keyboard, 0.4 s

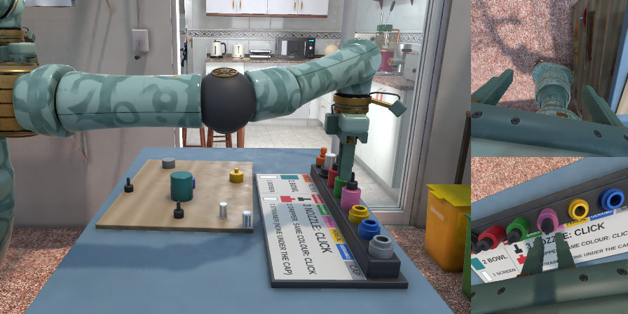R 220 261 760, 0 100 1, -7 1 -100, 20. L -566 153 1059, 0 100 0, 95 0 -32, 110. Base. Camera 384, 0 30 96, 100 -1 0

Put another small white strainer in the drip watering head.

R> a80 f8 w6 e1 z11
